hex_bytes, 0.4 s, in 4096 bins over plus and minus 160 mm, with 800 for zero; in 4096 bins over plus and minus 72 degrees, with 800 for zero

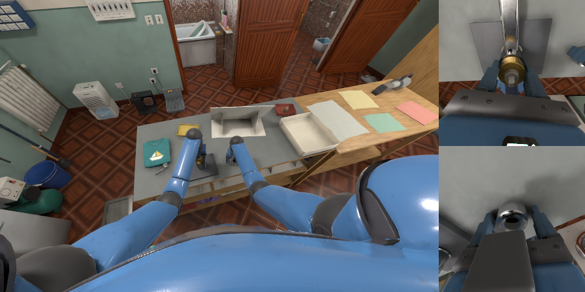R 96 882 467, 0 100 0, 99 0 -15, 75. L -120 774 432, 0 100 0, 100 0 4, 48. Base. Camera 899, 0 83 56, 100 0 0

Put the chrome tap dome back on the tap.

804800800800800800CF68008008008008027F8476800800800
